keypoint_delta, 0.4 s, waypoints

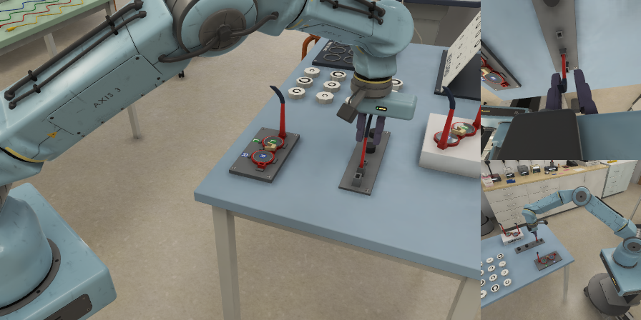R 210 440 681, -2 100 -3, 91 0 -41, 19. Base. Camera 534, -2 58 81, 100 4 0

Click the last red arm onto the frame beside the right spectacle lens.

R502514498518500492483499508
